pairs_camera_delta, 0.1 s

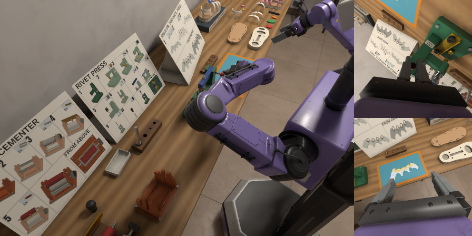R 489 -397 1222, -55 19 82, 59 -60 54, 94. L 204 -179 1079, -47 -7 88, -40 91 -13, 16. Base. Camera 1649, 0 -66 -75

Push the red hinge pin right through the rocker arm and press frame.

R: position x=+0 y=+0 z=+0 | L: position x=-6 y=-3 z=+1 rotation rx=+0.0 ry=+0.0 rz=+0.0 grip=-8 | base forward=+0 left=+0 turn_left=+0.0
